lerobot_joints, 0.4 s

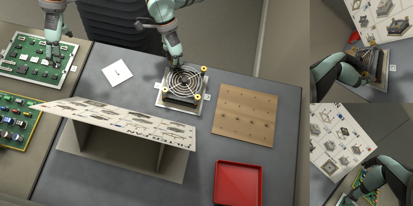R joints 121 25 -119 104 -126 59 -81, 463 12 244, 0 0 -100, 100 0 0, 81, tips 13 -10 103, 18 89 104, 3 90 105. L joints -2 26 -16 130 37 -131 113, 339 298 100, 1 -1 -100, -67 -74 0, 16, tips 13 -25 105, 20 -52 105, 5 -54 106. Torso joints 376. Base. Camera 843 373 933, -38 -10 -92, -25 97 0
{"right_j1.pos": 121.1, "right_j2.pos": 25.1, "right_j3.pos": -118.7, "right_j4.pos": 103.9, "right_j5.pos": -126.1, "right_j6.pos": 59.3, "right_j7.pos": -81.0, "right_grip.pos": 100, "right_thumb_x.pos": 12.6, "right_thumb_y.pos": -10.3, "right_thumb_z.pos": 103.3, "right_index_x.pos": 17.8, "right_index_y.pos": 89.0, "right_index_z.pos": 104.3, "right_middle_x.pos": 3.4, "right_middle_y.pos": 89.6, "right_middle_z.pos": 105.3, "left_j1.pos": -2.4, "left_j2.pos": 25.8, "left_j3.pos": -15.8, "left_j4.pos": 130.5, "left_j5.pos": 37.3, "left_j6.pos": -131.4, "left_j7.pos": 113.5, "left_grip.pos": 19, "left_thumb_x.pos": 13.1, "left_thumb_y.pos": -24.8, "left_thumb_z.pos": 104.9, "left_index_x.pos": 20.5, "left_index_y.pos": -52.4, "left_index_z.pos": 105.3, "left_middle_x.pos": 4.6, "left_middle_y.pos": -53.9, "left_middle_z.pos": 106.1, "t1.pos": 376.3, "forward.pos": 0.0, "left.pos": 0.0, "turn_left.pos": 0.0}

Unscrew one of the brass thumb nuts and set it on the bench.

{"right_j1.pos": 121.0, "right_j2.pos": 25.3, "right_j3.pos": -118.7, "right_j4.pos": 104.0, "right_j5.pos": -126.3, "right_j6.pos": 59.1, "right_j7.pos": -80.9, "right_grip.pos": 100, "right_thumb_x.pos": 12.6, "right_thumb_y.pos": -10.3, "right_thumb_z.pos": 103.3, "right_index_x.pos": 17.8, "right_index_y.pos": 89.0, "right_index_z.pos": 104.3, "right_middle_x.pos": 3.4, "right_middle_y.pos": 89.6, "right_middle_z.pos": 105.3, "left_j1.pos": -5.0, "left_j2.pos": 60.2, "left_j3.pos": -20.5, "left_j4.pos": 131.6, "left_j5.pos": 46.6, "left_j6.pos": -75.8, "left_j7.pos": 67.1, "left_grip.pos": 29, "left_thumb_x.pos": 13.2, "left_thumb_y.pos": -20.4, "left_thumb_z.pos": 104.9, "left_index_x.pos": 20.4, "left_index_y.pos": -56.2, "left_index_z.pos": 105.2, "left_middle_x.pos": 4.7, "left_middle_y.pos": -57.1, "left_middle_z.pos": 105.9, "t1.pos": 376.4, "forward.pos": 0.1, "left.pos": -0.3, "turn_left.pos": 0.0}
